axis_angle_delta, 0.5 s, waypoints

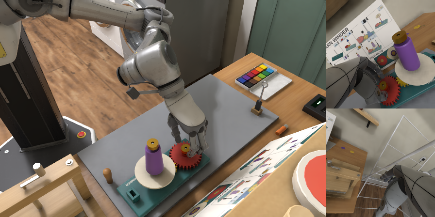R 562 7 291, 0 0 -100, 100 0 0, 104, tips 9 -10 133, 25 112 135, 7 113 135, -11 113 131. L 558 560 83, 0 0 -100, -88 -47 0, 35, tips 14 -25 134, 26 -76 136, 6 -77 136, -11 -43 72. Camera 961 406 651, -68 17 -71, 27 96 -3

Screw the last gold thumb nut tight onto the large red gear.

right position: 0.0 0.0 0.0; rotation: 0.47 -0.88 0.09 0.1
left position: 0.0 0.0 -0.8; rotation: 0.04 0.00 1.00 6.8; gripper: 3.5; thumb: 0.0 0.0 0.1; index: 0.0 0.2 0.0; middle: 0.0 0.0 0.0; ring: 0.0 0.0 0.0
